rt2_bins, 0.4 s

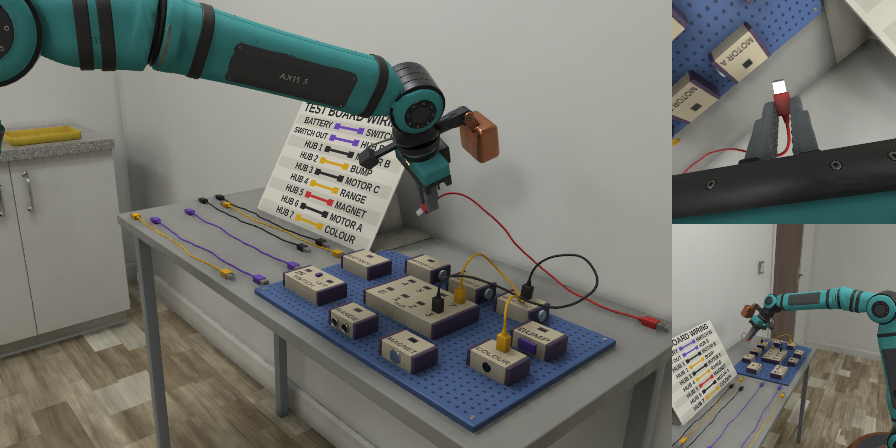R 713 -536 912, 54 -4 -84, 65 66 38, 14. Camera -285 -760 1199, 88 35 -31, 37 -93 0

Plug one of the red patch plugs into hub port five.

0 75 129 130 78 107 147 255
